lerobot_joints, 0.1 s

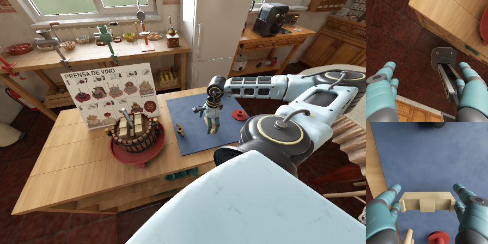R joints 80 107 -98 129 -99 74 -128, 297 -420 74, 0 0 -100, 87 -48 0, 96, tips 19 -56 131, 19 56 131, -19 60 130, -19 -60 130. L joints 8 116 20 123 -52 97 -51, 328 307 345, 0 0 -100, 0 -100 0, 112, tips 19 66 131, 19 -66 131, -19 -66 131, -19 66 131. Torso joints 759. Base. Head -44 52. Camera 106 -53 582, 44 -43 -79, -69 -72 0
{"right_j1.pos": 79.8, "right_j2.pos": 107.0, "right_j3.pos": -98.4, "right_j4.pos": 128.6, "right_j5.pos": -99.1, "right_j6.pos": 73.9, "right_j7.pos": -128.4, "right_grip.pos": 86, "right_thumb_x.pos": 18.5, "right_thumb_y.pos": -55.9, "right_thumb_z.pos": 131.5, "right_index_x.pos": 18.6, "right_index_y.pos": 56.0, "right_index_z.pos": 131.3, "right_middle_x.pos": -18.6, "right_middle_y.pos": 60.0, "right_middle_z.pos": 130.3, "right_ring_x.pos": -18.6, "right_ring_y.pos": -60.0, "right_ring_z.pos": 130.3, "left_j1.pos": 7.8, "left_j2.pos": 116.4, "left_j3.pos": 20.3, "left_j4.pos": 123.2, "left_j5.pos": -52.2, "left_j6.pos": 97.1, "left_j7.pos": -51.4, "left_grip.pos": 100, "left_thumb_x.pos": 18.6, "left_thumb_y.pos": 66.1, "left_thumb_z.pos": 131.0, "left_index_x.pos": 18.6, "left_index_y.pos": -66.2, "left_index_z.pos": 131.0, "left_middle_x.pos": -18.6, "left_middle_y.pos": -66.1, "left_middle_z.pos": 131.0, "left_ring_x.pos": -18.6, "left_ring_y.pos": 66.1, "left_ring_z.pos": 131.0, "t1.pos": 759.2, "forward.pos": 0.0, "left.pos": 0.0, "turn_left.pos": 0.0, "pan.pos": -44.0, "tilt.pos": 52.0}

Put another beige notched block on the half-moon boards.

{"right_j1.pos": 79.8, "right_j2.pos": 106.8, "right_j3.pos": -98.3, "right_j4.pos": 128.7, "right_j5.pos": -99.1, "right_j6.pos": 74.0, "right_j7.pos": -128.1, "right_grip.pos": 86, "right_thumb_x.pos": 18.5, "right_thumb_y.pos": -56.2, "right_thumb_z.pos": 131.4, "right_index_x.pos": 18.6, "right_index_y.pos": 56.4, "right_index_z.pos": 131.2, "right_middle_x.pos": -18.6, "right_middle_y.pos": 42.5, "right_middle_z.pos": 133.3, "right_ring_x.pos": -18.6, "right_ring_y.pos": -42.3, "right_ring_z.pos": 133.4, "left_j1.pos": 7.8, "left_j2.pos": 116.4, "left_j3.pos": 20.3, "left_j4.pos": 123.2, "left_j5.pos": -52.2, "left_j6.pos": 97.1, "left_j7.pos": -51.4, "left_grip.pos": 100, "left_thumb_x.pos": 18.6, "left_thumb_y.pos": 66.1, "left_thumb_z.pos": 131.0, "left_index_x.pos": 18.6, "left_index_y.pos": -66.2, "left_index_z.pos": 131.0, "left_middle_x.pos": -18.6, "left_middle_y.pos": -66.1, "left_middle_z.pos": 131.0, "left_ring_x.pos": -18.6, "left_ring_y.pos": 66.1, "left_ring_z.pos": 131.0, "t1.pos": 759.2, "forward.pos": 0.0, "left.pos": -0.1, "turn_left.pos": 0.0, "pan.pos": -44.0, "tilt.pos": 52.0}
